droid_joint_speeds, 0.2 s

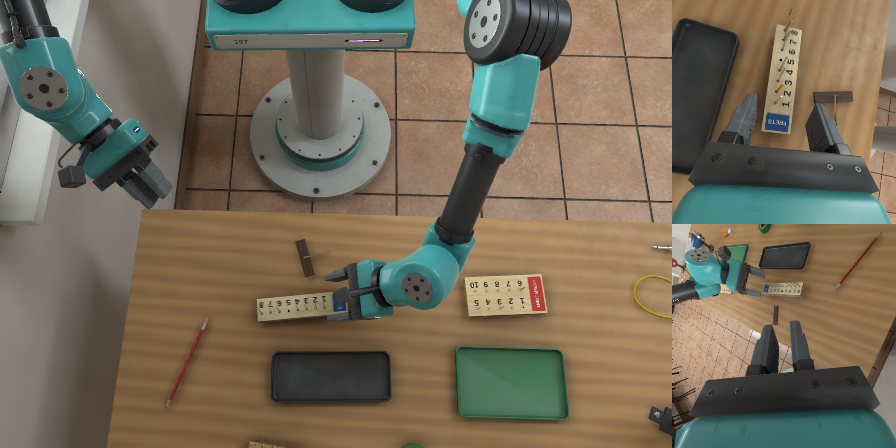R joints 2 22 104 51 26 -66, 629 -223 258, 57 57 -59, 43 -82 -37, 18. L joints 3 59 80 -138 -47 -120, 764 52 66, 6 -75 -66, -100 -8 0, 62. Camera 901 49 972, -29 0 -96, 1 100 0

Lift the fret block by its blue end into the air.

[-0.02, 0.14, -0.19, -0.31, 0.18, -0.30, 0.81, 0.03, 0.21, -0.09, 0.07, 0.07, -0.13, 0.34]
